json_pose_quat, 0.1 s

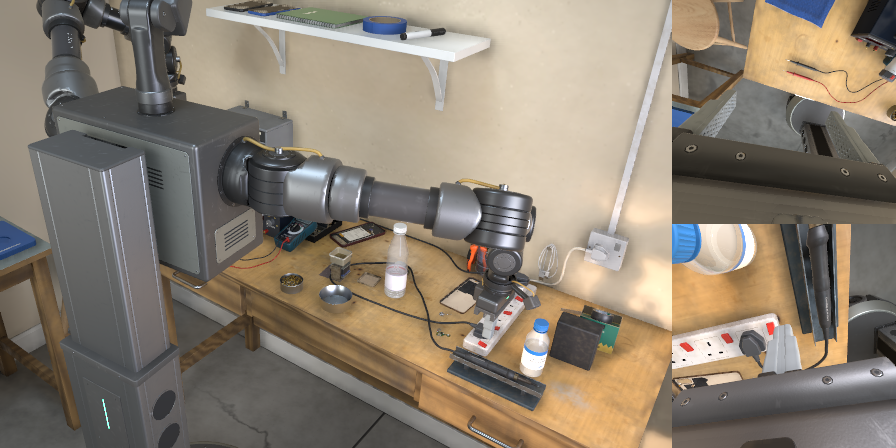R 395 -594 84, 0 3 -100, -99 10 0, 0. L 479 414 320, 0 0 -100, 0 -100 0, 110. Base. Camera -728 -837 950, 76 44 -48, 51 -86 3
{"right": {"position": [0.395, -0.594, 0.084], "rotation": [0.009, -0.670, 0.742, 0.010], "gripper": 0.000}, "left": {"position": [0.479, 0.414, 0.320], "rotation": [0.000, -1.000, 0.000, 0.000], "gripper": 0.110}, "base": [0.000, 0.000, 0.000]}

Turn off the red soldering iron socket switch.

{"right": {"position": [0.417, -0.570, 0.066], "rotation": [0.002, -0.675, 0.738, 0.003]}, "base": [0.000, 0.000, -0.001]}
